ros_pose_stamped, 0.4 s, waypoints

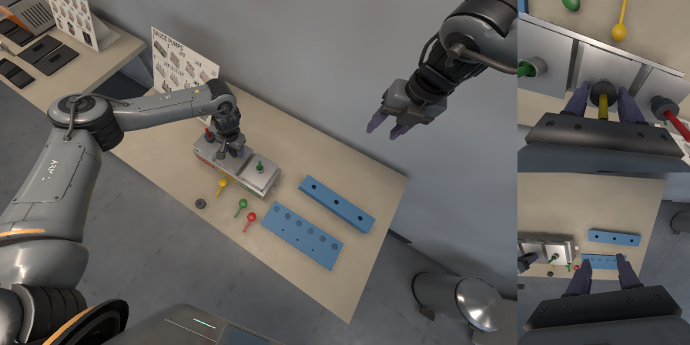R 570 -180 459, 1 0 -100, -2 -100 0, 46. L 526 230 169, 0 0 -100, 12 99 0, 52. Base. Head 19 69. Camera 213 18 869, 34 12 -93, 32 -95 0
right_pose: {position: {x: 0.5698, y: -0.1804, z: 0.4592}, orientation: {x: -1.000, y: 0.008, z: -0.003, w: 0.001}}
right_gripper: {position: 0.0455}
left_pose: {position: {x: 0.5262, y: 0.2300, z: 0.1687}, orientation: {x: 0.059, y: 0.998, z: -0.001, w: 0.001}}
left_gripper: {position: 0.0517}
base: {forward: 0.0000, left: 0.0000, turn_left: 0.000}
head: {pan: 0.330, tilt: 1.198}

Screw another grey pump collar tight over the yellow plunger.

right_pose: {position: {x: 0.5698, y: -0.1804, z: 0.4593}, orientation: {x: -1.000, y: 0.008, z: -0.003, w: 0.001}}
left_pose: {position: {x: 0.5264, y: 0.2302, z: 0.1688}, orientation: {x: 0.061, y: 0.998, z: -0.001, w: 0.000}}
left_gripper: {position: 0.0367}
base: {forward: 0.0000, left: -0.0001, turn_left: 0.000}
head: {pan: 0.329, tilt: 1.195}
